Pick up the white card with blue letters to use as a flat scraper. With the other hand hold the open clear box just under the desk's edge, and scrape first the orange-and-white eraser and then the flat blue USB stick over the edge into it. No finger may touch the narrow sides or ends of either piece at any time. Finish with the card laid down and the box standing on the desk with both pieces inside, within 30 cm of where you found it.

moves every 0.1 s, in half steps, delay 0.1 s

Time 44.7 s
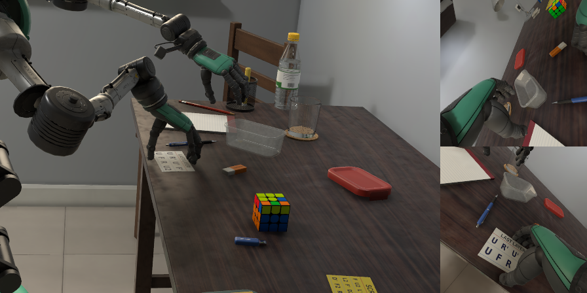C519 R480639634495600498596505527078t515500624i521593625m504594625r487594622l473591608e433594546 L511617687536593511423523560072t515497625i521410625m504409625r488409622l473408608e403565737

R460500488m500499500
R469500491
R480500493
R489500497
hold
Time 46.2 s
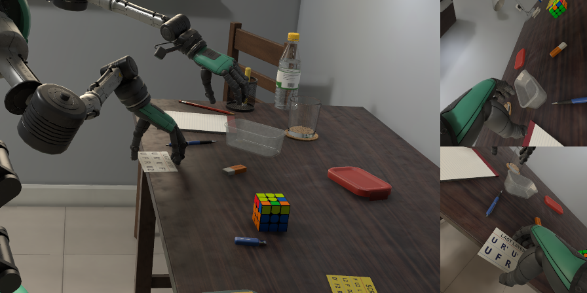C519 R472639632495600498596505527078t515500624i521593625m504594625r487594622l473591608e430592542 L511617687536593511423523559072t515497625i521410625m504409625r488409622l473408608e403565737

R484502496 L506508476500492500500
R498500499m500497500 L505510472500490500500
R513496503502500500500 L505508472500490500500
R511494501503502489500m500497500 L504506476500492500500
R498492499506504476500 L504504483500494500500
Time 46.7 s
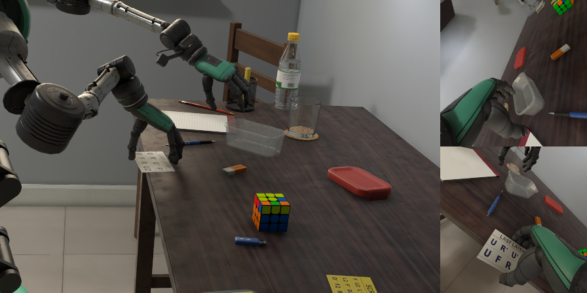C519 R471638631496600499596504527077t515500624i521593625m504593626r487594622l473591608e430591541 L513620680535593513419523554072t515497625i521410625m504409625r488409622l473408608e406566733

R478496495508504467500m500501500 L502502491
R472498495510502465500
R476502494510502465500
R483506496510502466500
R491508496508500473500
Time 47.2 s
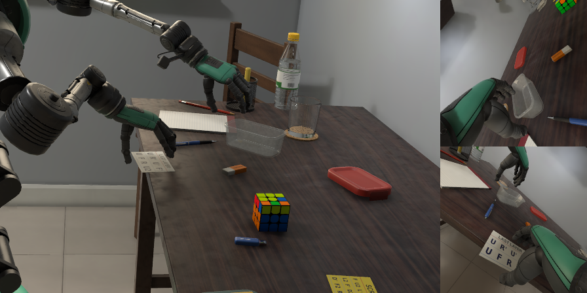C519 R468638631524597506594475524078t515500624i521593625m504593626r487594622l473591608e425591537 L513620679535593514418523552072t515497625i521410625m504409625r488409622l473408608e407567731

R494506500507500478500
hold
hold
hold
R500502498502496491500t500503500i500495501m500497500r500498500l499497501 L502508500t500499500i500503500m500503500r500503500l500505501
R498506499504494484500t500505500i500493501m500495500r500496500l499495501 L504518499t500497500i500505500m500505500r500505500l500508501
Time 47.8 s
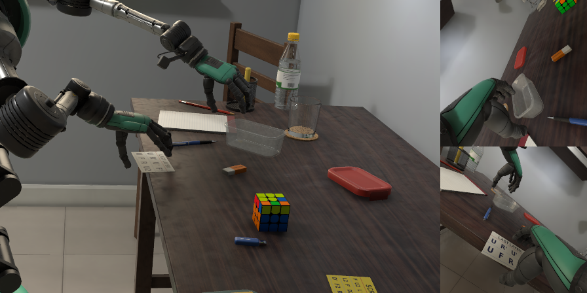C519 R467639631536593509590463523078t515500624i521593625m504593625r487594622l473591608e421592535 L513620679535593514418523552072t515497625i521410625m504409625r488409622l473408608e407567731

R497510497505492480500i500494500r500496500l500496500 L505528497i500505500m500505500r500505500l500507501
R498508499505492480500t500505500m500495500r500496500l500500499e494492491 L506532499t500497500i500505500m500505500r500505500l500505500e505510488
R498512499508494473500t500505500i500496500m500495500r500496500 L505534497t500497500i500505500m500505500r500505500l500505500
R498514499510496466500i500495500m500495500r500496500l499503498 L505532497i500505500m500505500r500505500l500504500
R493514498512494466500t500504500i500495500m500495500r500495500l499508498 L503532497t500497500i500505500m500505500r500505500l500505500
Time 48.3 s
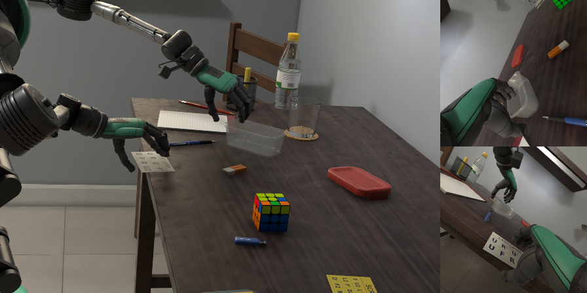C519 R467640630551585516581447526063t515507624i521586625m504586626r487588622l474583611e419591533 L515627678535593514418523552061t515493625i521417625m504417625r488416622l473418609e408569728

R498508499512494468500t500504500i500495500m500495500r500495500 L503528497t500497500i500505500m500505500r500505500l500505500
R502506500512496468500t500504500i500495500m500495500r500495500 L503524497t500497500i500505500m500505500r500505500l500505500
R502506500511496470500t500504500i500495500m500495500r500495500 L503518497t500496500i500505500m500505500r500505500l500505500
R500504500507494480500t500504500i500495500m500495500r500495500 L502508500t500496500i500505500m500505500r500505500l500505500
Rt500504500i500495500m500494500r500495500 Lt500495500i500505500m500505500r500505500l500505500
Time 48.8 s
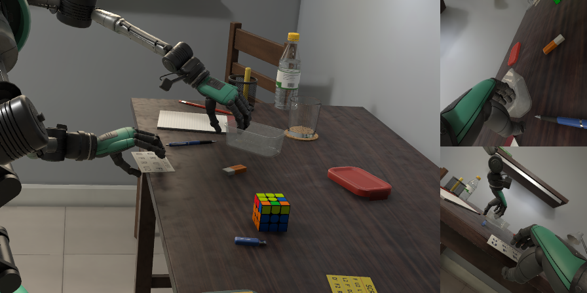C519 R467642631571566526562425523049t515513624i521577625m504578626r487581622l473590609e415596534 L516634678535593514418523552049t515489625i521425625m504425625r488424622l473426609e409573726

R498500500501498498500t500504500i500495500m500494500r500495500 Lt500495500i500505500m500505500r500505500l500505500
R498500499501498498500t500504500i500495500m500494500r500495500 Lt500494500i500505500m500505500r500505500l500505500
R498498499t500504500i500495500m500494500r500494500 Lt500494500i500505500m500505500r500505500l500505500
R498496499t500504500i500495500m500494500r500494500 Lt500494500i500505500m500505500r500505500l500505500
R496494499t500504500i500495500m500494500r500494500 Lt500494500i500505500m500505500r500505500l500505500
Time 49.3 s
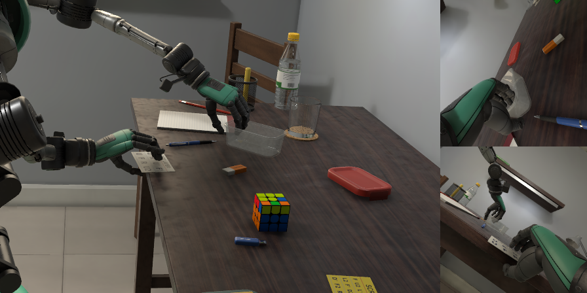C519 R467642631573561529557421523035t515519624i521569625m504569626r487573622l473590609e415596534 L516634678535593514418523552033t515481625i521433625m504433625r488432622l472434609e409574726

R495494497t500504500i500495500m500494500r500494500 Lt500493500i500505500m500505500r500505500l500505500
R495494497t500504500i500495500m500494500r500494500 Lt500493500i500505500m500505500r500505500l500505500
R495494497t500504500i500495500m500494500r500494500 Lt500493500i500505500m500505500r500505500l500505500
R496496499t499504500i500494500m500494500r500494500 Lt499494500i500506500m500505500r500505500l500505500
R496496499t499505500i500494500m500494500r500494500 Lt499494500i500506500m500505500r500505500l500505500
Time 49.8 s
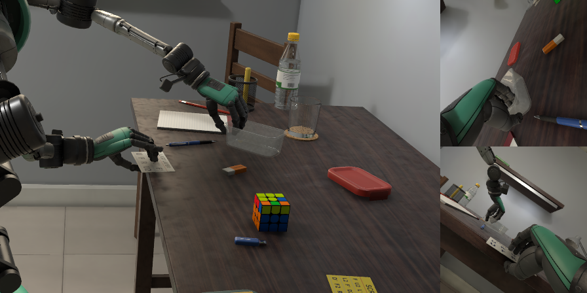C519 R466641630573561529557421523020t516525625i521561626m504560626r487563622l472590609e415595533 L516634677535593514418523552015t516471625i521441626m504441626r488440622l472442609e409574726

R498494500t500505500i500494500m500494500r500494500 Lt500493500i500506500m500505500r500505500
R498492499t500505500i500494500m500495500r500494499 Li500505500m500506500r500505500
R500492500t500505500i500495500r500494499 Lt500495498i500502499m500501499r500506500l501504499
R500492500t500505500m500498499r500495500 Lt501490496i500505497m500500498
R502490500499500502500t500501499m500498499r500496500 Lt502483494i499508496m500500498
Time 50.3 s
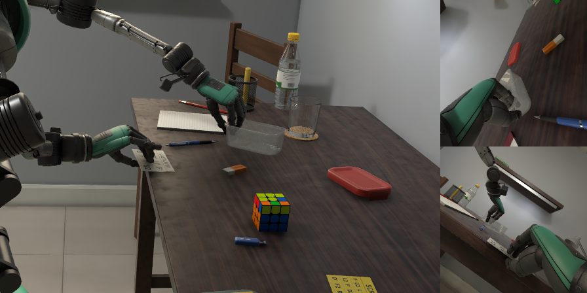C519 R465640630573561529557421523006t515532625i521553626m504552626r488554621l472590609e415594533 L516633677535593514418523552004t515466626i521447627m504448625r488448622l471446610e409573726

R502488501t500505498i500495498m500496498r500495500 Li500505497m500501499r500502499l501501500
R504486501499500504500t501510497i499493497m500495498 L500500500t501484495i500505498m500502500r500503498l501502500
R507484502498502507500t501513496i499493497l500499500 L500496500l501503500
R520476505496504509500 L500486500t500485495
R532466511495506514500t501512496i500493497m500496498 L500474498l501501500
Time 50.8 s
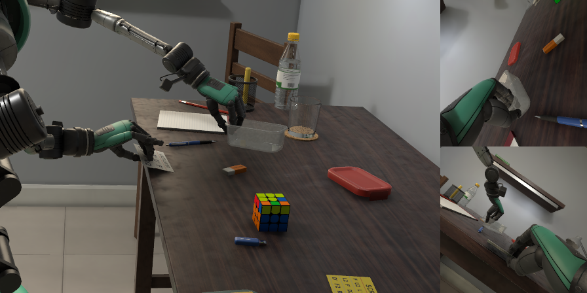C519 R466637630571564528560423524000t515535624i521550625m504549625r487548622l472590609e416592532 L516633678535593515418523552000t516464625i521449625m504449624r487450622l472449610e409573726

R545456515494508518500t501511497l500499500 L500464500
R550452516493508520500i499492497r500499500l500498501 L500462502
R548454517493508520500m501496498 L500470502
R541460514492506518500 L500480500
R523476509497504511500i499491496r500499499l501501500 L500490498
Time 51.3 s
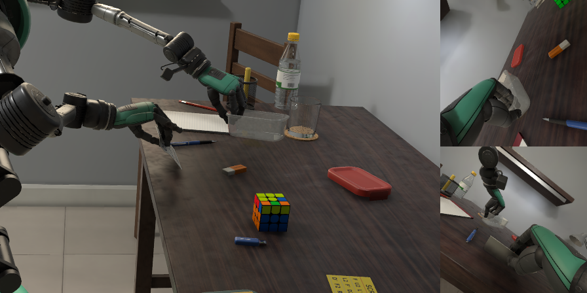C519 R477627633563575520572434523000t515537623i521550625m504549625r487547622l472588610e421590534 L516626678535593514418523552000t516464625i521449625m504449624r487450622l472449610e409570727

R509490502499502504500
R500498500
Rr501498499l500502499
hold
R504500499500500502500e506492500
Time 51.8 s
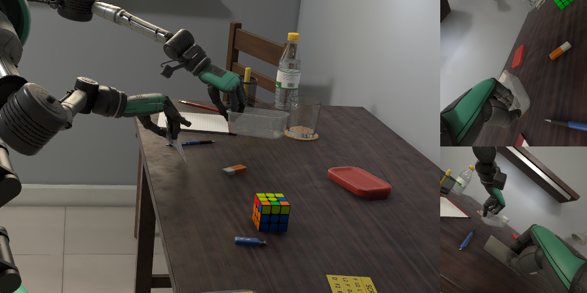C519 R480624634559579518575438523000t515537624i520550625m504549625r488546621l472588610e423590535 L516625677535593514418523552000t516464625i521449625m504449624r487450622l472449610e409570727

R514498498499500504500 Lt498485495
R530494496498500509500 L498498500
R546490494497498513500
R566486491497498519500 L494496500500502500500
R586484490496498526500 L485492498500506500500
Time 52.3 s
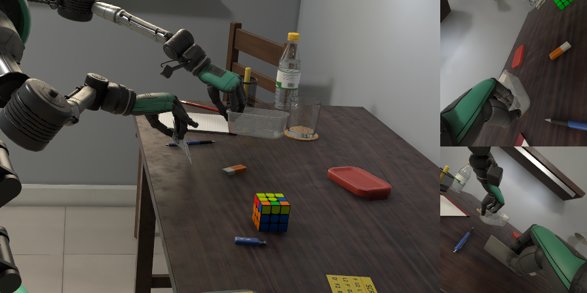C519 R485624633554582517579443523000t515537624i520550625m504549625r488546621l473587610e425588535 L516625678535593514418523552000t516464625i521449625m504449624r487450622l472449610e409570727

R600480489497498530500 L470484495500510500500e488482526
R609478489498496532500 L453474493500514500500
R611478488498496532500t500509497r499500500 L433466490502518500500
R607482489498496532500 L414460487502524501500
R593492491497498528500 L401460484502528501500
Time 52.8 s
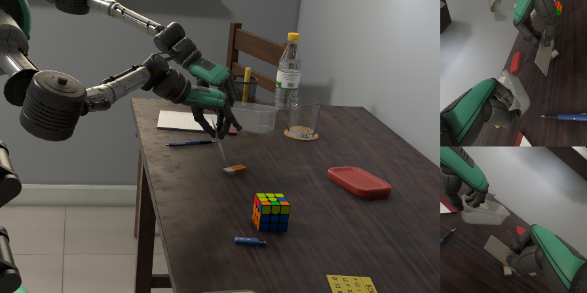C519 R509620630532593515590465527000t515537624i520550625m504549625r488546621l473587610e432585540 L507621676536593512423522560000t516463625i521449625m504449624r487450622l472449610e405566735

R577502493498498523500 L393464484503530503500e451468558
R556514494498498517500 L386474482503532503500e448470555
R538516496499498511500 L383482480501532504500e447476551
R520518497 L382494481501532504500e447488544
R508516498499500502500 L382504483503532503500e448492540
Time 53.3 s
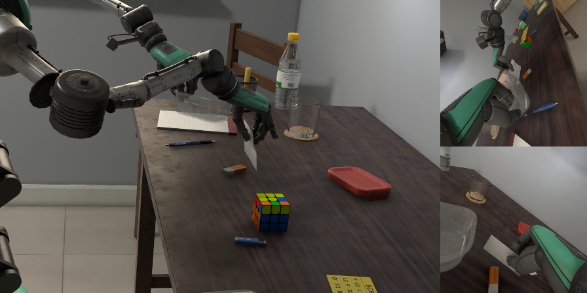C519 R526621629513598514594483529000t515537624i520550625m504549625r487546621l472587610e441587550 L481613671537593504440520578000t516463625i521449625m504449624r487450622l472449610e392559749

R502512500 L383514480503532503500e451496535
L383526480503532503500t497486495i499505498r501504498l500501499e454504530
L392536480501530504500e461510524
L400546480500528502500e468516519
L414560477500526502500
